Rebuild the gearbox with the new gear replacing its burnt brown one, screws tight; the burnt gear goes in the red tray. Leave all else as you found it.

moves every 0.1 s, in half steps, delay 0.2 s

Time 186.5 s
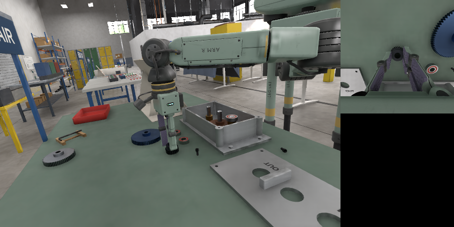C518 R493562375500600499468500595028e581508355

hold
hold
hold
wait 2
R504472501
R509446505
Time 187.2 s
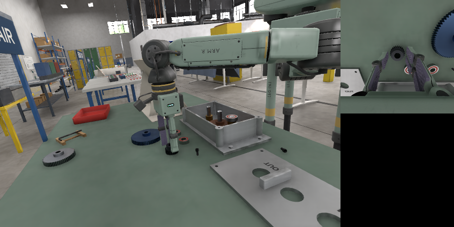C518 R493562375500600500468500595045e581508355

R517434512
R530438518
R542448525
R554460533
R564472541
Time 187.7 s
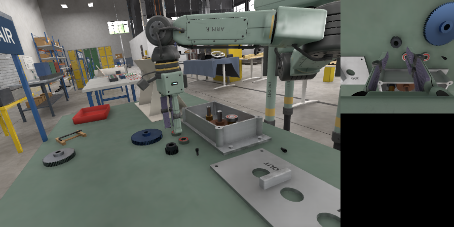C518 R498548378500600499468500595045e583501355

R575482546
R587492555
R594498559
R592500558
R580504550e546502490
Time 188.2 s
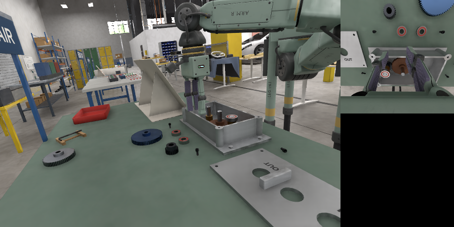C518 R518542391499600499468501595045e597495353

R557518536
R539534524
R517552512
R505566504
R500556500
